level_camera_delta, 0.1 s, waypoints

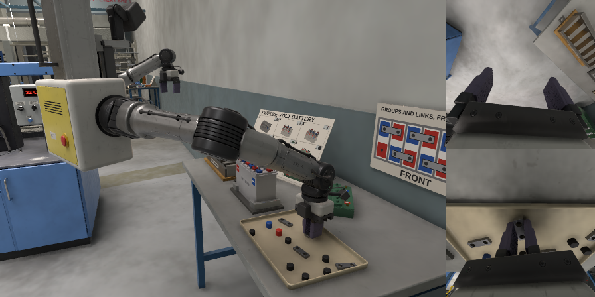R 243 457 730, 0 100 0, 49 0 -87, 16. L -281 110 1538, 0 100 0, 74 0 -68, 94. Base. Camera 477, -1 27 96, 100 3 0

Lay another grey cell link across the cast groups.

R497421505501500500493 L500500500 B500500500
